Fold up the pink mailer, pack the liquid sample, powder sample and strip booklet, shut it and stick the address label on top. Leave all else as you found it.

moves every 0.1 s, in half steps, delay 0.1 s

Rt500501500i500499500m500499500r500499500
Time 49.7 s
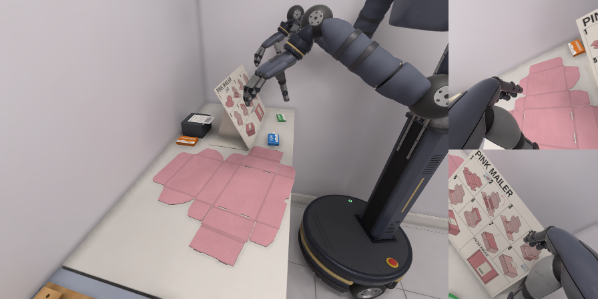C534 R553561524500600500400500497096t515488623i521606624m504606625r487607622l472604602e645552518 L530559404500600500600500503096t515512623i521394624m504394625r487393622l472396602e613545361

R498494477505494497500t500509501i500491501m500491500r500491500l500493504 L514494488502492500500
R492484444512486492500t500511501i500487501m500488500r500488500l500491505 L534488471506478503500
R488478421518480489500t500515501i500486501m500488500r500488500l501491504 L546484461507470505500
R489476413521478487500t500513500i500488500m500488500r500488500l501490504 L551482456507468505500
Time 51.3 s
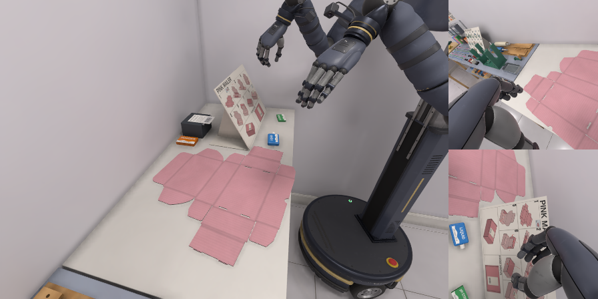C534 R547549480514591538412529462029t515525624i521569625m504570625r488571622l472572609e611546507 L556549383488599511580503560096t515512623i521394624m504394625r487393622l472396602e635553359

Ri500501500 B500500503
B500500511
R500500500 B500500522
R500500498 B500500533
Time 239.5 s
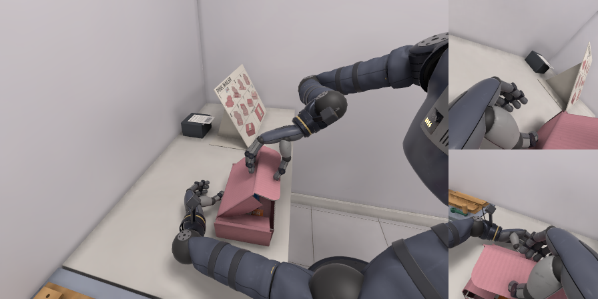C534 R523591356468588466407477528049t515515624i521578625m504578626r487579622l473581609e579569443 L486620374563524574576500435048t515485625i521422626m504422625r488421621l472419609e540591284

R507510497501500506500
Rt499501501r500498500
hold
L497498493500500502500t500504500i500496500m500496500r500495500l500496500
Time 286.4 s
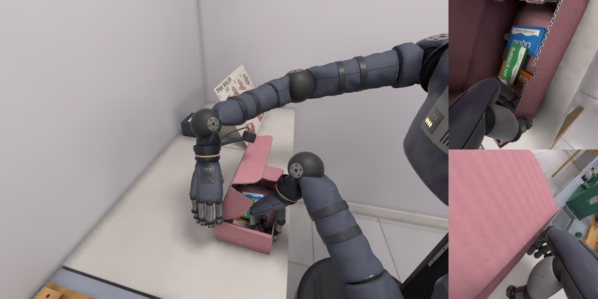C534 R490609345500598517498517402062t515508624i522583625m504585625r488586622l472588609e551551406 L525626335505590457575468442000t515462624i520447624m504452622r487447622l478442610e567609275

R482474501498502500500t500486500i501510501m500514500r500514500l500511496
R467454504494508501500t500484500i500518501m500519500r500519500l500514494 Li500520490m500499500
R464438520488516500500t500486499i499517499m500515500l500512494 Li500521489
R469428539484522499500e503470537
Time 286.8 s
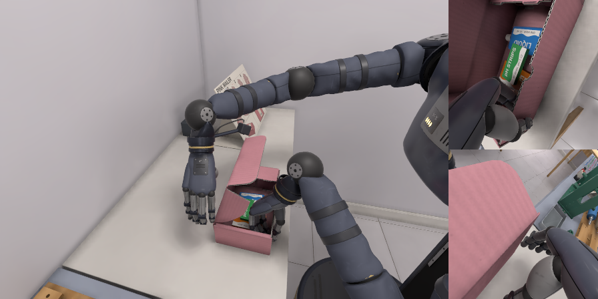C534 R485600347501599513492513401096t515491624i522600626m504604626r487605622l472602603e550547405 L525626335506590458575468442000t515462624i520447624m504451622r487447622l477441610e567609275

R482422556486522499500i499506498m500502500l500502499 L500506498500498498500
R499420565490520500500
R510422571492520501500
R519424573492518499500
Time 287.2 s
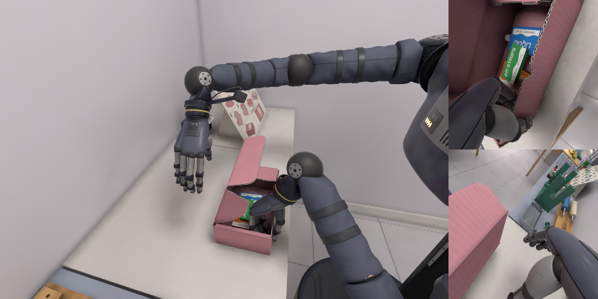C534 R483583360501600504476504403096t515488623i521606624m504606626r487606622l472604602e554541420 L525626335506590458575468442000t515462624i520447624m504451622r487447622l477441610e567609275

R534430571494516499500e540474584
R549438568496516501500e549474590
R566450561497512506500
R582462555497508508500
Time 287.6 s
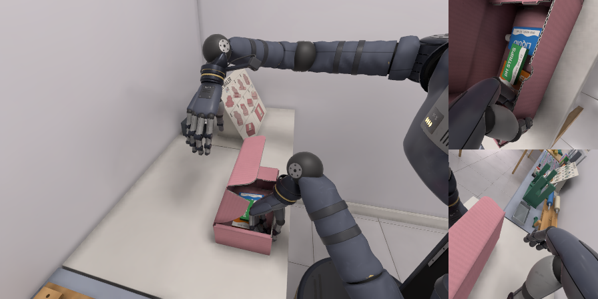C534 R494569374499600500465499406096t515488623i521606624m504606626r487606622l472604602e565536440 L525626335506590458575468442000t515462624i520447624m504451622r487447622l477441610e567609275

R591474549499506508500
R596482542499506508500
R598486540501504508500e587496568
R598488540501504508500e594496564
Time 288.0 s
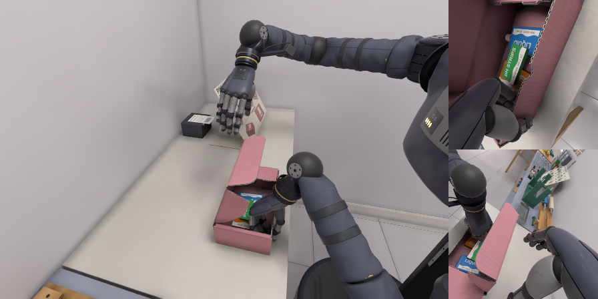C534 R514564385492600499461496408096t515488623i521606624m504606626r488606622l472604602e583536457 L525626335506590458575468442000t515462624i520447624m504451622r487447622l477441610e567609275

R599492538501502508500e600496556
R598506532500502510500
R591532523500500512500 Li500520490m500501500
R581562513502498513500 Li500521489
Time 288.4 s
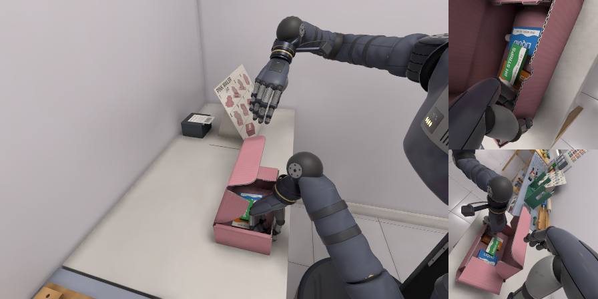C534 R535566392483598500460493409096t515488623i521606624m504606626r488606622l472604602e606537468 L525626335506590458575468442000t515462624i520447624m504451622r487447622l477441610e567609275

R561582501502496513500
R545594490502494513500
R533598484502494513500
R518594479501496514500
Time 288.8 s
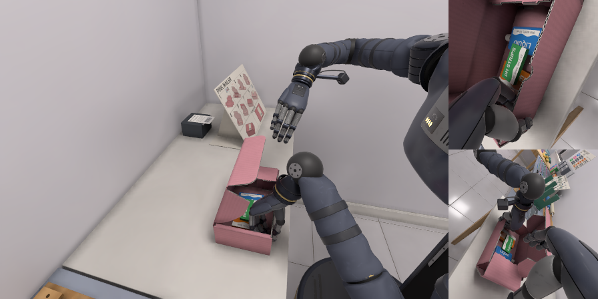C534 R546585391473596500464490407096t515488623i521606624m504606626r488606622l472604602e620543471 L525626335506590458575468442000t515462624i520447624m504451622r487447622l477441610e567609275

R491584470503496517500
R466574461503496519500e462544487
R454566459502498521500
R460554464503498519500
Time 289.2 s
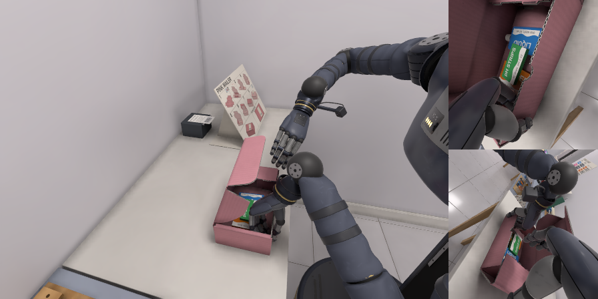C534 R540602383460592501468487406096t515488623i521606624m504606626r488606622l472604602e614553468 L525626335506590458575468442000t515462624i520447624m504451622r487447622l477441610e567609275

R477528480
hold
hold
hold
R498500500 Lm500499500l476496500
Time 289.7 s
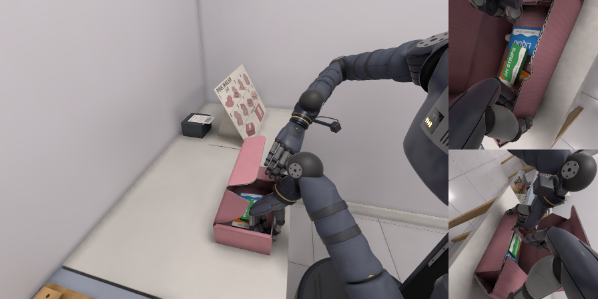C534 R537605381456590502469486406096t515488623i521606624m504606626r488606622l472604602e612556466 L525626335506590458575468442000t515462624i520447624m504450622r487447622l477441610e567609275

hold
R500498498 Lm500501499
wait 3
R489498494489510504500t500506502i500489502m500493500r500494500l500496502
R478496486481520507500t500511501i500483501m500488499r500489500l500492504
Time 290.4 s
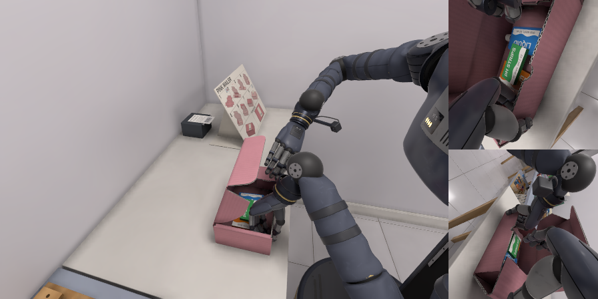C534 R537605380456590501468485406096t515488623i521605624m504606626r488606622l472604602e612557466 L525626335506590458575468442000t515462624i520447624m504451622r487447622l477441610e567609275

R477496482476524508500t500512501m500489500r500489500
R475498481476526510500t500511500i500489500m500488500r500489500l500495503
R475498483478526510500t500510499i500488500m500487500r500489500l500493503 Lm500500501
R475500481478526510500t500511500i500487500m500488500r500489500l500491503
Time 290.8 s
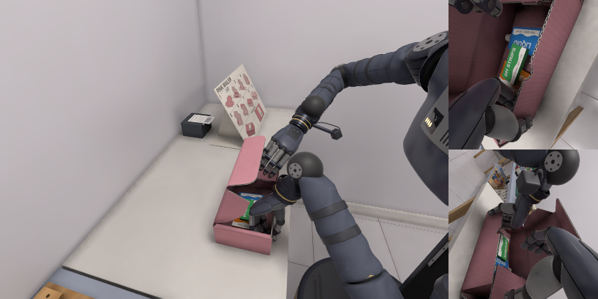C534 R532604376450586494453467418071t515502625i521586625m504591625r488592622l472596607e615568462 L525626335506590458575468442000t515462624i520447624m504451622r487447622l477441610e567609275

R473504481480526511500t500512500i500495500m500488500r500489500l500488502
R471510481480528509500t500511500i500496500m500495500r500490500l500489500 Lm500501499
R467518478484530507500t500503500m500495500r500495500
R466524476486530508500t500502500m500497500r500496500l499499499
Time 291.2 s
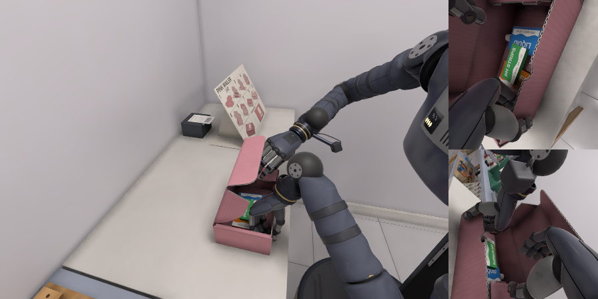C534 R526605372443582492441452435046t515516624i521577625m504578625r488578622l473580610e618585452 L525626335506590458575468442000t515462624i520447624m504451622r487447622l477441610e567609275

R461530477488530508500t500501500m500499500l499499500
R463534479491528506500t500509499i500495500m500498500l500499500 Lm500499500
R468536484495518503500t500501500i500499500m500499500
R471536491498508500500t500507499i500496499m500497499 Lm500501499
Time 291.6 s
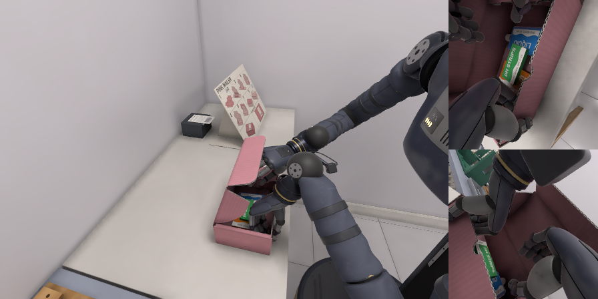C534 R518611368438579498431445453039t515520624i521573625m504575625r488576622l472578609e620600437 L525626335506590458575468442000t515462624i520447624m504451622r487447622l477441610e567609275

R472536495t500498500i500503500m500501500
R476536498502500498500m500501500
R484530497503498496500
R490524498503500496500i500501500
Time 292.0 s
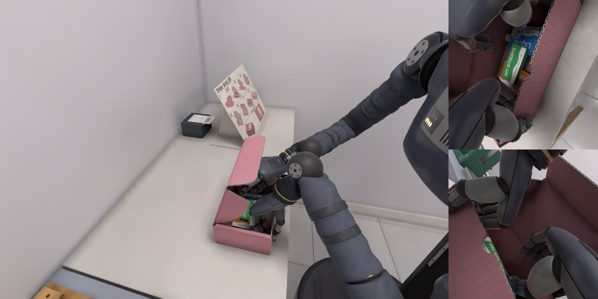C534 R513619367439580499430446454040t515520624i521575625m504575625r488575622l473578609e617602433 L525626335506590458575468442000t515462624i520447624m504451621r487447622l477441610e567609275

R494518497503502496500e492500497 Lm500500501
R496516497503502496500
R496512499t501498501
Rt501496501 Li500520490m500501499
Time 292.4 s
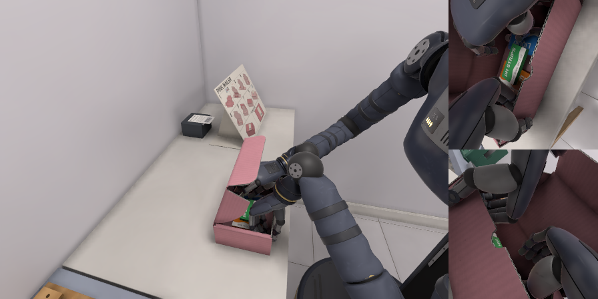C534 R512622367441581501428448454038t514522623i521575625m504575625r488575622l473578609e616602432 L525626335506590458575468442000t515462624i520446624m504451622r487447622l477441610e567609275

Rt502494501
Rt502493501
R498508500 Lt502472486i500521489m501499500
R497508493t503492502
R494508487t503491502
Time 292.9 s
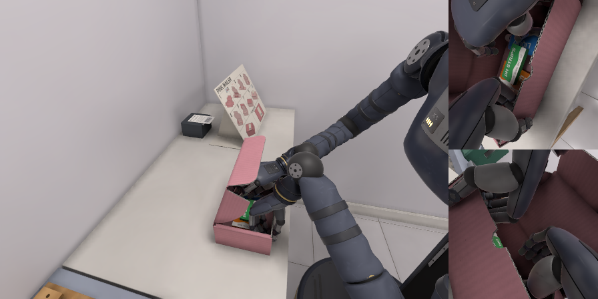C534 R511622367441581501428448454038t513522624i521575625m504575625r488575622l473578609e615602432 L525626335506590458575468442000t515462624i520446624m504451622r487447622l477441610e567609275

R493510481 Li500520490m500501500
R494512479t506493501
R494512479t508493501
R493512481t510493501
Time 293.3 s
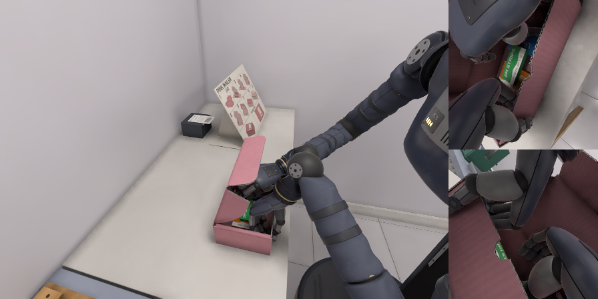C534 R510621363441581502428448453042t510519624i521575625m504575625r488575622l473578609e613603429 L525626335506590458575468442000t515461624i520446624m505451622r487447622l477441610e567609275

R496512487t511494501
Rt512494500
Rt512494500
Rt512493500
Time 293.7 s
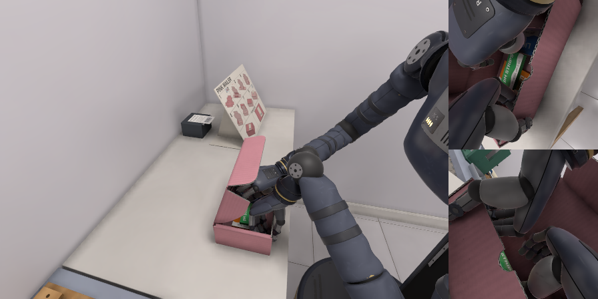C534 R510622361441581502428449453041t512519624i521575625m504575625r488575622l473578609e613604428 L525626335506590458575468442000t515461624i520446624m505451622r487447622l477441610e567609275

Rt511493501 Lt501478491i500516493m499500500l483498501
R501514496t511492501 L499502494t500492498i500505498m499500500r500501500l496499501
R500518498 L500500490t500501500i501499500m500499500r500499500l500499500
L502498486502502498500t500502500i501498500m501498500r500498500l502500499
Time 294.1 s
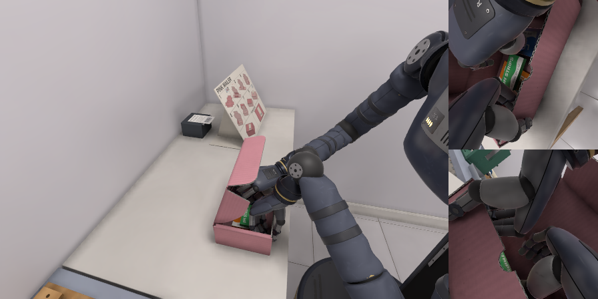C534 R510622361441581501428448453038t520523623i521575625m504575625r488575622l473578609e613604427 L525626335506590458575468442000t515462624i518445625m504450622r487447622l477441610e567609275

Rt503487502 L503498484502508498500t500504500i500498500m501497500r500496500l499497500
Rt500486502 L503496482504516501500t500505500i500498499m500496500l498495500
Rt499484502 L502496480506520503500t500512500i501489499m500489500r499487500l496482499
R500514502t497483502 L498496479508526503500t500517500i502484499m500475501r499474501l495478498
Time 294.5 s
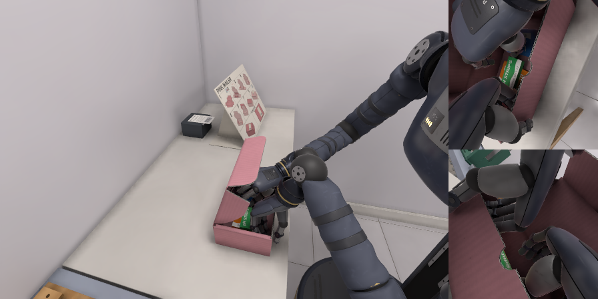C534 R510622360441581501428448454036t523524624i521575625m504575625r488575622l473578609e613604427 L526625333502592460570470435009t515466624i519438625m505445623r488444622l476437610e568609269

Rt496482501 L494496479509530504500i502481499m500480502r500477499l495480497
Rt495481501 L489498484509530504500i501491500r501485498
Rt494481501 L486500489509530506500i500499501r501494498
Rt494481500 L483500491509530506500i500504501m500500501r500498499l497497500
